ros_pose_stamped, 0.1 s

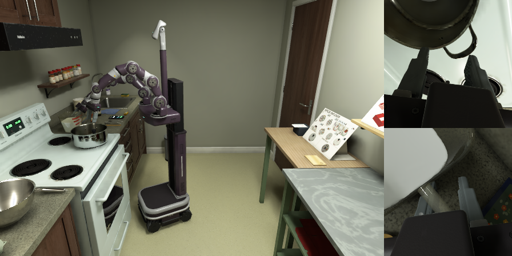R 653 -411 158, 72 11 -68, 47 -80 37, 29. L 535 144 281, 26 -9 -96, -49 85 -20, 50. Base. Camera 590 1860 808, -41 -84 -35, -90 43 0
right_pose: {position: {x: 0.6526, y: -0.4106, z: 0.1580}, orientation: {x: 0.864, y: 0.306, z: 0.393, w: 0.075}}
right_gripper: {position: 0.0289}
left_pose: {position: {x: 0.5350, y: 0.1436, z: 0.2815}, orientation: {x: -0.264, y: 0.955, z: -0.076, w: 0.113}}
left_gripper: {position: 0.0504}
base: {forward: 0.0000, left: 0.0000, turn_left: 0.000}

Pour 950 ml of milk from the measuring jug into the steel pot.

right_pose: {position: {x: 0.6532, y: -0.4085, z: 0.1573}, orientation: {x: 0.864, y: 0.310, z: 0.390, w: 0.077}}
right_gripper: {position: 0.0351}
left_pose: {position: {x: 0.5354, y: 0.1436, z: 0.2814}, orientation: {x: -0.264, y: 0.955, z: -0.076, w: 0.113}}
